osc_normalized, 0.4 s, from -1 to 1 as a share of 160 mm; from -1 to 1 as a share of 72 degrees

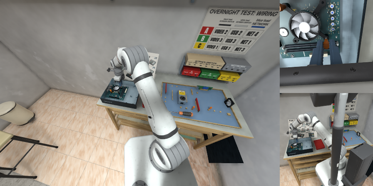R 642 240 921, 0 0 -100, 94 -33 0, 12. Base. Camera 0 141 1536, 64 -8 -76, -12 -99 0

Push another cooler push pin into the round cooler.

[-0.002, 0.001, -0.065, 0.000, 0.000, 0.000, 1.00, 0.000, 0.000, 0.000]
